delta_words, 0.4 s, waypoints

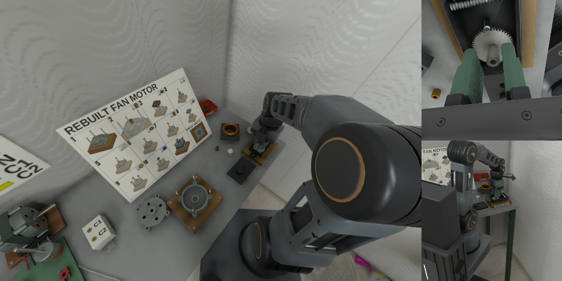R 200 486 373, 0 100 0, 74 0 -67, 24. Base. Camera 551, 0 79 62, 100 0 0

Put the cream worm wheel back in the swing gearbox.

R left 9 up 15 away 71 tipaway 0 open 4 B500500500
